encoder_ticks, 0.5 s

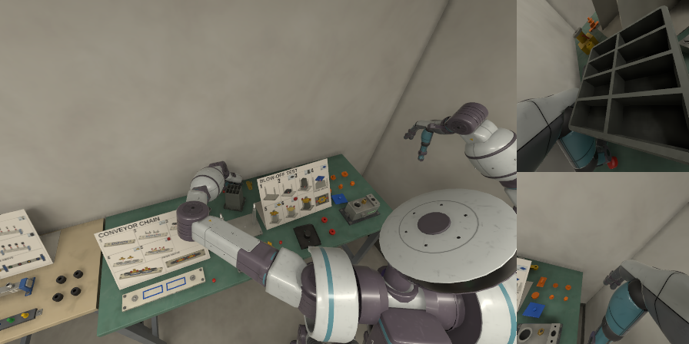R joints 109 57 -52 113 -108 101 -132, 667 -275 1340, 0 0 -100, 100 0 0, 119, tips 21 -14 152, 30 130 154, 6 130 155. L joints 100 65 -101 70 112 -45 -68, 759 585 857, 9 28 -96, -54 82 19, 5, tips 24 -40 133, 26 -77 135, 9 -54 92. Torso joints 496. Base. Camera -167 371 2012, 68 3 -73, 6 -100 1
3284,2695,1451,3335,824,3192,543,119,21,-14,152,30,130,154,6,130,155,3186,2790,899,2849,3326,1536,1271,5,24,-40,133,26,-77,135,9,-54,92,496,0,0,2048

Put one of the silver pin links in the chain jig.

3284,2695,1451,3335,824,3192,543,119,21,-14,152,30,130,154,6,130,155,3186,2790,899,2849,3326,1536,1272,0,24,-47,133,27,-68,135,8,-54,93,496,0,0,2048
